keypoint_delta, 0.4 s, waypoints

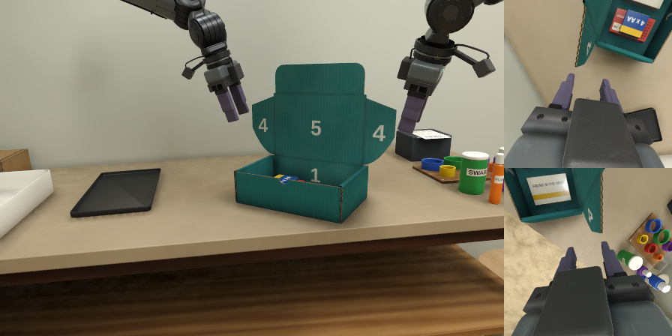R 306 132 759, -11 94 31, 53 -21 82, 50. L -42 134 981, 30 95 5, -42 18 -89, 50. Base. Camera 317, -1 28 96, 100 4 0

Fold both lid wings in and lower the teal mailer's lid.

R508502520500500500500500500 L509499520498500501514496491 B500500500
